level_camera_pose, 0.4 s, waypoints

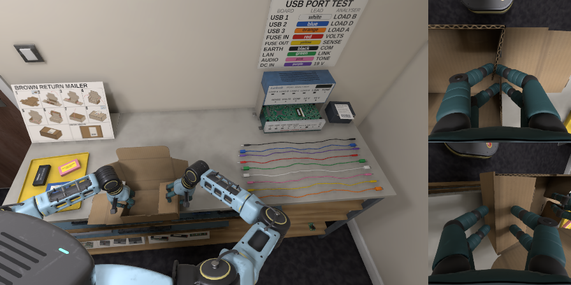R -136 922 396, -44 90 -5, -89 -44 -8, 34, tips 19 -25 131, 19 25 131, -19 25 131, -19 -25 131. L -353 954 382, 1 100 0, -100 1 -8, 0, tips 18 -2 127, 19 -15 131, -19 -5 127, -19 9 130. Base. Camera 1849, 2 80 60, 100 -3 0
R466731349456590495411456492034t500500500i500500500m500500500r500500500 L412738346501600500400501492000t500500500i500500500m500500500r500500500 B500500500

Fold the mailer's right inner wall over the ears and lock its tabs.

R466740345495600499401495491035i500501500m500501501 L411741346500600500400500492000t501492496i500514495m500513493r500489494
